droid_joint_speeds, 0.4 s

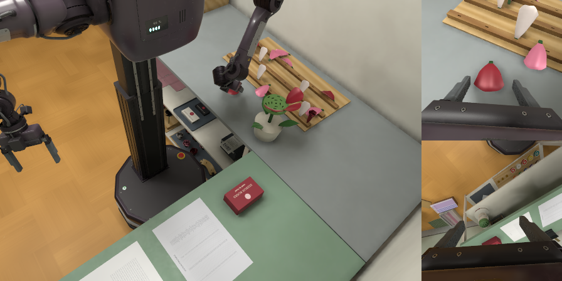R joints -42 102 -81 118 60 -10 105, 69 -450 960, 42 0 -91, 42 89 19, 110. L joints -5 58 -75 96 -50 -72 53, 24 410 802, -22 61 -76, 94 35 1, 85. Torso joints 916. Base. Camera 760 -383 1822, -43 41 -81, 60 79 8

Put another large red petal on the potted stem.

[0.00, 0.00, 0.00, 0.00, 0.00, 0.00, 0.00, 0.00, -0.13, -0.18, 0.29, -0.14, -0.35, -0.14, 0.14, 0.23, -0.001, 0.000, 0.000, 0.000]
